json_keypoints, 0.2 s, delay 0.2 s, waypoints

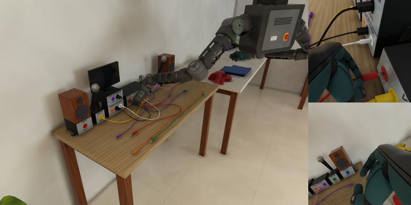R 343 -99 248, 8 89 -44, 99 -2 15, 9, tips 18 30 106, 18 64 108, 7 43 75, -10 40 66. L 349 767 29, 49 12 -86, 56 -80 21, 0, tips 17 -36 106, 19 -53 108, 7 -44 66, -10 -42 59. Base. Camera -918 1194 726, 81 -37 -46, -42 -91 -1
{"right": {"points": [333.5, -206.4, 300.9, 329.3, -98.9, 245.7, 357.6, -99.4, 250.0], "thumb": [17.8, 29.8, 106.1], "index": [17.6, 63.8, 107.7], "middle": [6.6, 43.0, 74.5], "ring": [-10.0, 40.2, 66.1]}, "left": {"points": [290.2, 752.7, 132.6, 355.0, 759.2, 31.3, 343.7, 775.2, 27.1], "thumb": [16.7, -36.4, 105.9], "index": [18.9, -53.2, 107.7], "middle": [6.7, -43.7, 66.1], "ring": [-9.9, -42.0, 59.3]}, "base": [0.0, 0.0, 0.000]}

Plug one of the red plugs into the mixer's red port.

{"right": {"points": [335.2, -205.5, 301.3, 330.3, -98.0, 246.1, 359.7, -98.6, 250.4], "thumb": [17.9, 29.9, 106.1], "index": [17.0, 64.0, 107.7], "middle": [6.6, 43.1, 74.7], "ring": [-10.1, 40.7, 65.2]}, "left": {"points": [322.7, 767.0, 146.5, 388.0, 775.0, 45.6, 376.6, 791.0, 41.5], "thumb": [18.2, -43.8, 102.8], "index": [20.0, -46.4, 104.1], "middle": [6.6, -44.7, 64.1], "ring": [-9.9, -43.0, 56.7]}, "base": [0.0, -0.1, 0.001]}
